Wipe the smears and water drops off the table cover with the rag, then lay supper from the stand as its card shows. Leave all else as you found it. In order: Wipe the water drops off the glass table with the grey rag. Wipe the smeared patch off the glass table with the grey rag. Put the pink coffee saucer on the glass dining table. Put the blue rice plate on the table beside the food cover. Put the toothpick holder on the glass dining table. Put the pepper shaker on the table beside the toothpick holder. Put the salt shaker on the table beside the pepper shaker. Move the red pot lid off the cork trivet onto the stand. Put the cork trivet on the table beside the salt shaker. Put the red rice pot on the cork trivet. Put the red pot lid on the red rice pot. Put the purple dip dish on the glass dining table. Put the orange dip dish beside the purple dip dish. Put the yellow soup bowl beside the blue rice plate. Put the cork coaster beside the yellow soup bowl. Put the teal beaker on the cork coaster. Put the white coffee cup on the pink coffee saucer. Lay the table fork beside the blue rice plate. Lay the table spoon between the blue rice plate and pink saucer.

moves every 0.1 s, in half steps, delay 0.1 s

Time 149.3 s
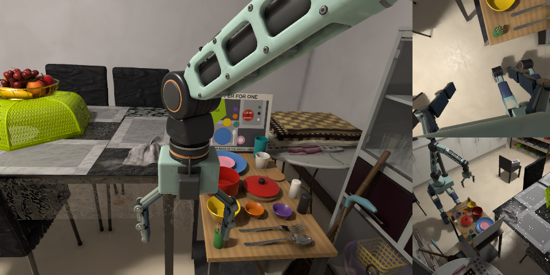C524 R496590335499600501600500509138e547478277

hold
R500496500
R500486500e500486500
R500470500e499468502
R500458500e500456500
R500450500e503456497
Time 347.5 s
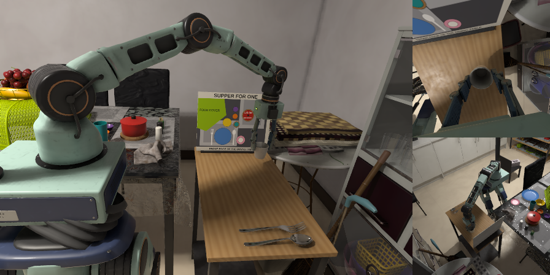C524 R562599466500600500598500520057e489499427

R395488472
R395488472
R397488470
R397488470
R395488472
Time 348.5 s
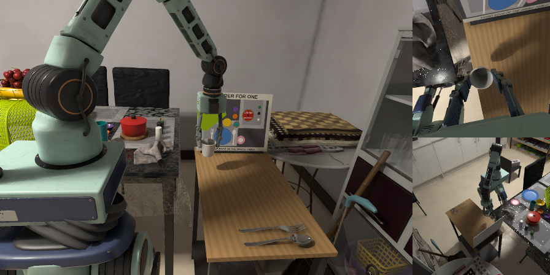C524 R507593452501600501598499520057e455461417

R392496485
R395498488
R393500491
R393502494
R392502498
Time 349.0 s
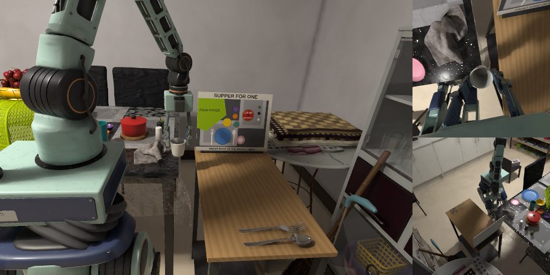C524 R478593449501600501598499520057e440453411

R393504499
R394506502
R394508502499498502500
R392508504
R393508506
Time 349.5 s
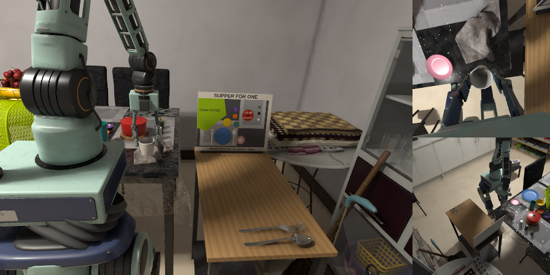C524 R451594449501600501598499520057e428450407

R394508505
R397508505
R400508504500500500500
R410508505
R435518506
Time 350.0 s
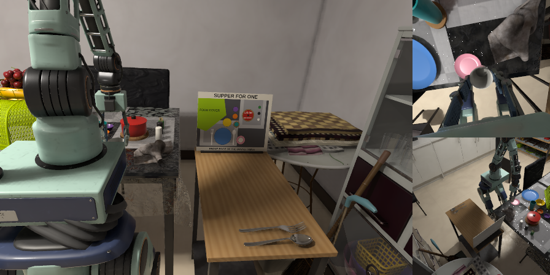C524 R422597450501600500598499520057e416451407

R463528503
R486520501
R497506500
hold
hold
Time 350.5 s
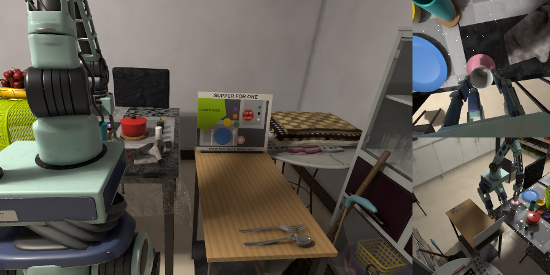C524 R410601451500600500598500520057e411453411

R500514500
R499526502
R499528502
R500520500
R501516498
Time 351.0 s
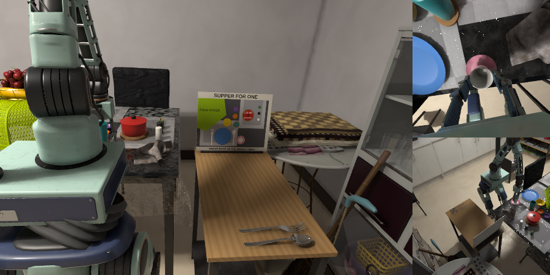C524 R409605451500600500598500520057e411456415

R500516500502500501519
R500510500
R500504500500500500500
hold
R500500500
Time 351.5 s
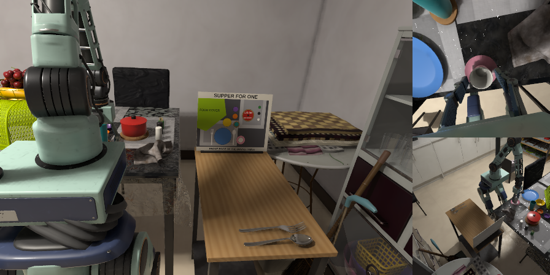C524 R410609451500600500598500520076e411457419

hold
hold
hold
R503472500
R513448498500502500500
R548454493500514500500
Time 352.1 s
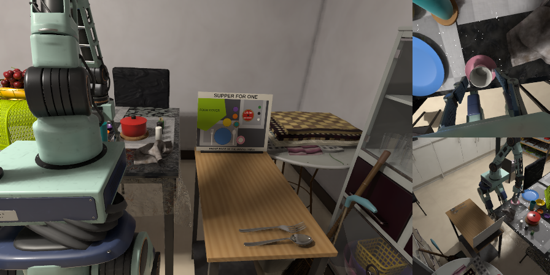C524 R410605452500600501598500520076e411456416

R584478487500526500460e531486479
R604492485500530500460e538492493
R605496484498530499460e541496498
R608496484498530499463e544500501
R607496485498530499500e541500501
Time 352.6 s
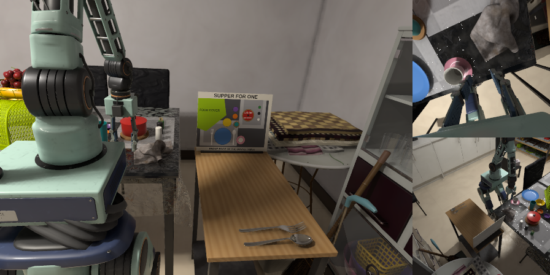C524 R431600448500600501600500499053e421452410

R607496485498530499500e540502505
R608496484500532497500e540504508
R605498478500530497500e540504508
R606500474501530498500e540508508
R603500471500530500500e540510508
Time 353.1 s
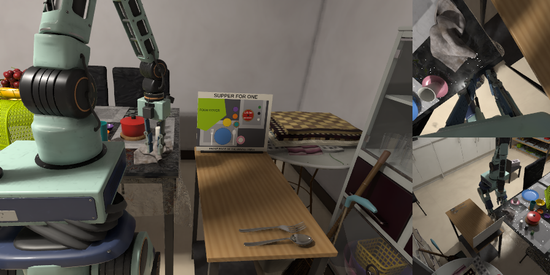C524 R463599443500600500595500468029e433452411

R601502464498528499500e543510508
R599504460500528497500
R597504456500528497500
R595506449498530499500
R595506446500532500500
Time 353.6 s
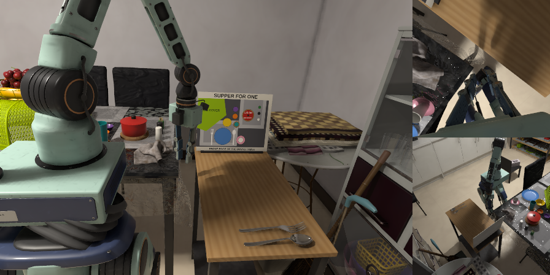C524 R491599432500600500583500444029e446455412

R592508444501532498500
R590508440500534497500
R587510437498536499500
R584510437498534499500
R585512430500534497500
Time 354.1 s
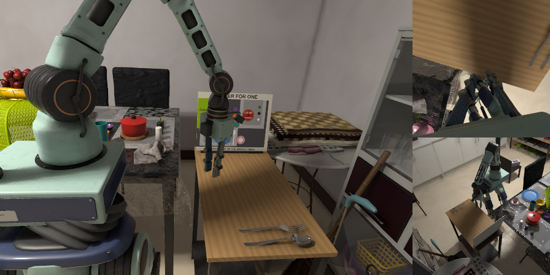C524 R515602415499600500561500421029e461461412

R581512429500532497500
R579514428500532500500
R579514428500532500500
R579514425500532497500
R573514426500530497500
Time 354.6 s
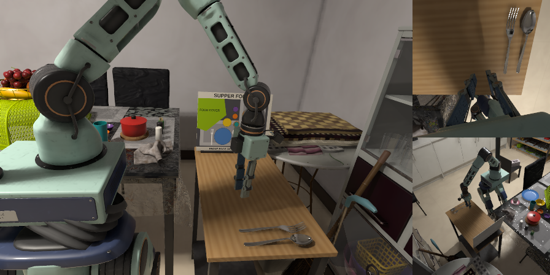C524 R537605395499600500534500406029e478470408

R569512430498528499500
R564512434498524499500
R550510450500520497500e536532486
R534506466501514498500e523524491
R517502483
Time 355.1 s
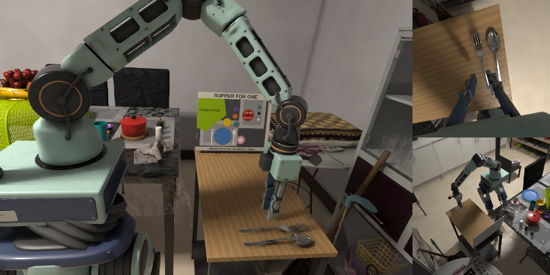C524 R553608379500600500511500401029e492480403

R505500494498502499500
hold
hold
hold
hold
hold
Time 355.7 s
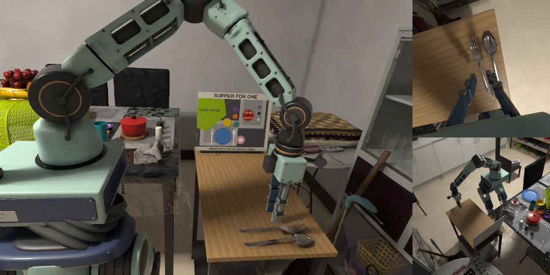C524 R555608377500600500510500400029e493481403

R499520502
R497538500
R498544499500498500500
R498538499
R500534500
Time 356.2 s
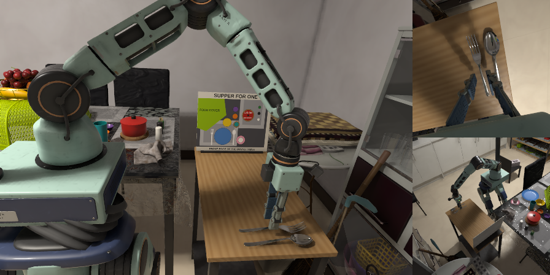C524 R555616377500600500511500401029e496485402

R501530498
R500518500
hold
hold
R500500500500500500471
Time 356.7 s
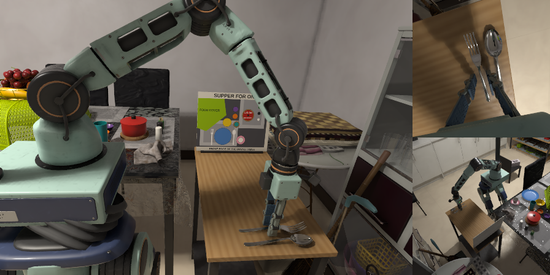C524 R555621377500600500511500401029e498488402

hold
hold
hold
hold
hold
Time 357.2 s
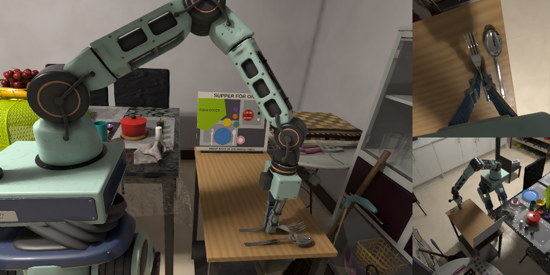C524 R555621377500600500511500401007e498488402

R500496500
R500476500
R500454500
R500446500
R500454500
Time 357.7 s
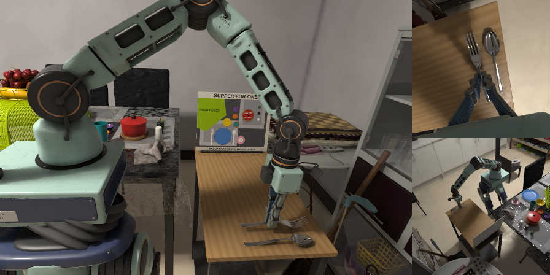C524 R555614377500600500511500401006e496485402

R500474500
hold
hold
hold
hold
R495472503
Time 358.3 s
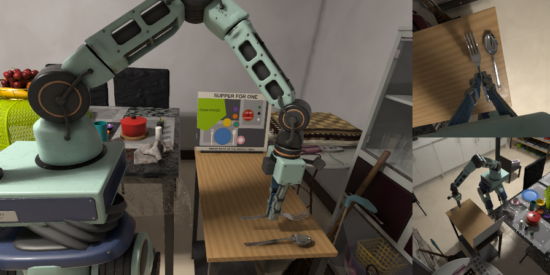C524 R555610377500600500511500401007e493482402

R484448513500498500500
R452454535500490500500
R421478559500482500500
R404488573500478500500
R400490575500478503500
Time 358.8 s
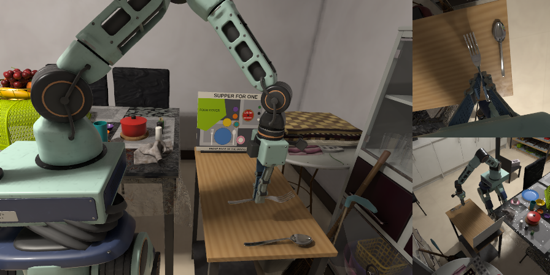C524 R542601387501600500520500402006e483472404

R403492575500478503500
R403492575500478503500
R401490574499478502500
R403490572499478502500
R403492575500478503500
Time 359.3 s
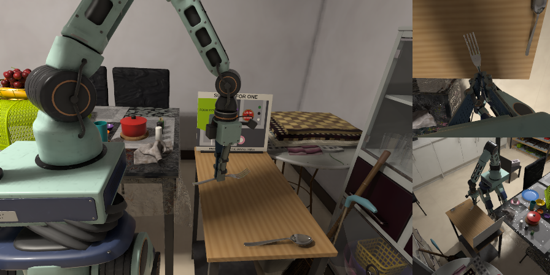C524 R515599407501600500540499408006e463460409

R403492575502478501500
R400492572502478501500e432480506
R397492570502478501500
R395492566500478503500
R396494561499478502500
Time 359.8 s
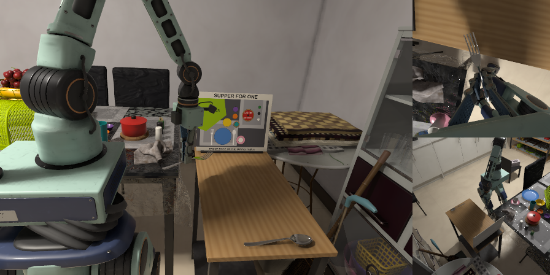C524 R488597427501600500558500418006e444454410

R391494558500478500500
R390494553502476501500
R388496546500476503500
R385498544500478503500
R384498538502478501500
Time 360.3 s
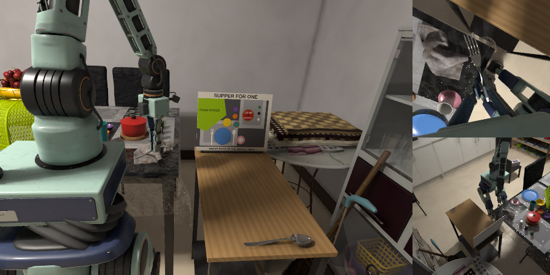C524 R458596442501600499574499433006e428451408

R382498534502476501500
R382498529500476503500
R380500524500478503500
R378502518500476503500
R376502513502476501500
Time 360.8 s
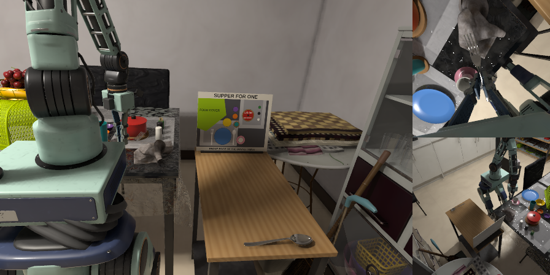C524 R425595450501600500587499450006e416450406

R377502509502478501500
R378504505500478503500
R377504501499478502500
R378506496499478502500
R377506493500478503500
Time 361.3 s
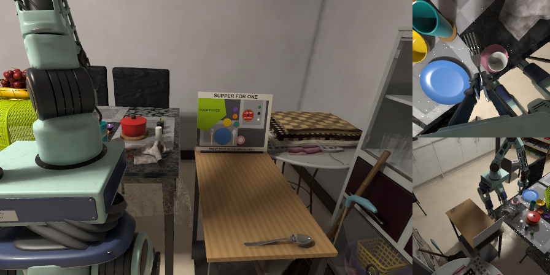C524 R391596452501600500595499470006e402453405

R377506493500478503500
R375506494502478501500e440522494
R375506494502478501500e440526494
R376506492500478503500e443528496
R377506493499478502500e445532500
